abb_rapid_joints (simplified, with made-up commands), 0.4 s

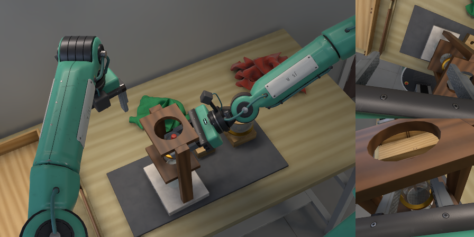R joints 106 23 -120 106 -33 -7 -47, 599 108 209, 31 87 -37, 94 -33 0, 47. L joints 117 35 -103 76 -70 98 -140, 673 244 356, 0 0 -100, 0 -100 0, 110. Torso joints 562. Camera 20 429 1179, 52 -31 -79, -58 -81 -6
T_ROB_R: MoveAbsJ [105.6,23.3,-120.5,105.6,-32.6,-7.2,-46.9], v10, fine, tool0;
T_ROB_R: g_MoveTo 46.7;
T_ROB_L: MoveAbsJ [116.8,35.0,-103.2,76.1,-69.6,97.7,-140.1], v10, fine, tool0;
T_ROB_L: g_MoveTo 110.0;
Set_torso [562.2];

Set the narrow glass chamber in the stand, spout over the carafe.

T_ROB_R: MoveAbsJ [103.6,23.8,-119.6,105.2,-33.7,-7.4,-47.5], v20, fine, tool0;
T_ROB_R: g_MoveTo 40.6;
T_ROB_L: MoveAbsJ [116.8,35.1,-103.2,76.1,-69.7,97.7,-140.0], v10, fine, tool0;
